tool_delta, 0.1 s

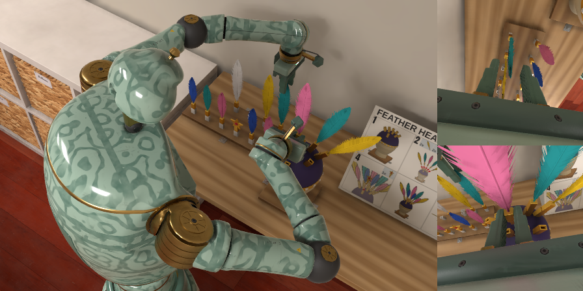R 219 1233 988, 47 55 69, 83 0 -56, 13. L 212 1294 1244, 0 100 0, -57 -1 -82, 34. Base. Camera 1546, 0 79 61, 100 0 0

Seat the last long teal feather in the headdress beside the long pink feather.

R500500500499500501487 L500501511501500500500 B500500500
